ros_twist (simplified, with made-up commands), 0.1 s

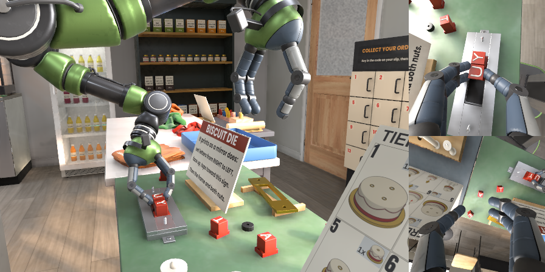R 496 -156 273, -8 -5 -100, -58 82 1, 41, tips 0 -30 145, 12 29 147, -12 29 147. L 313 56 47, 29 -56 -78, -95 -25 -17, 21, tips 0 19 145, 12 -19 146, -12 -19 146. Base. Camera 344 -605 328, 12 97 -21, 99 -12 -2

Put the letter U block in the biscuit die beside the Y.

right_twist: {linear: {x: 0.000, y: 0.000, z: 0.000}, angular: {x: 0.00, y: 0.00, z: 0.00}}
right_gripper: {position: 0.041}
right_thumb: {thumb_x: 0.000, thumb_y: 0.000, thumb_z: 0.000}
right_index: {index_x: 0.000, index_y: 0.000, index_z: 0.000}
right_middle: {middle_x: 0.000, middle_y: 0.000, middle_z: 0.000}
left_twist: {linear: {x: -0.004, y: -0.003, z: -0.019}, angular: {x: 0.00, y: 0.00, z: 0.00}}
left_gripper: {position: 0.006}
left_thumb: {thumb_x: 0.000, thumb_y: 0.000, thumb_z: 0.000}
left_index: {index_x: 0.000, index_y: 0.000, index_z: 0.000}
left_middle: {middle_x: 0.000, middle_y: 0.000, middle_z: 0.000}
cmd_vel: {linear: {x: 0.000, y: 0.000}, angular: {z: 0.00}}
